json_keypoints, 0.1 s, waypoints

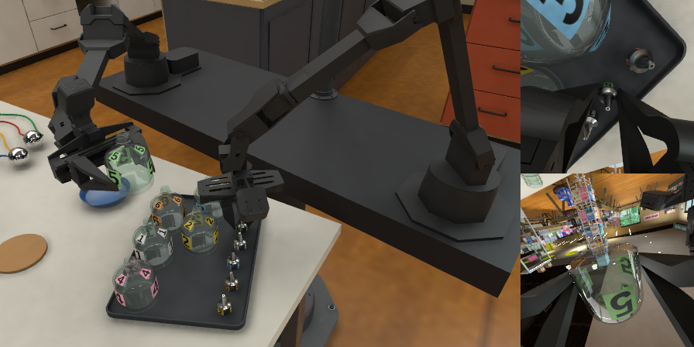R 518 103 197, 5 100 1, -100 5 -1, 63. L 354 173 19, 1 -1 -100, -81 59 -1, 24. Camera 788 572 564, -63 -51 -59, -63 78 0
{"right": {"points": [512.1, -16.5, 195.9, 559.1, 101.4, 197.2, 476.2, 105.2, 196.7]}, "left": {"points": [353.2, 173.5, 139.4, 336.6, 185.6, 19.2, 371.7, 159.8, 19.6]}}

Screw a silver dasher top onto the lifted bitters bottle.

{"right": {"points": [511.7, -16.0, 196.2, 555.8, 102.0, 197.2, 479.0, 105.6, 197.3]}, "left": {"points": [353.8, 172.9, 139.8, 341.8, 181.8, 19.8, 366.8, 163.4, 19.9]}}
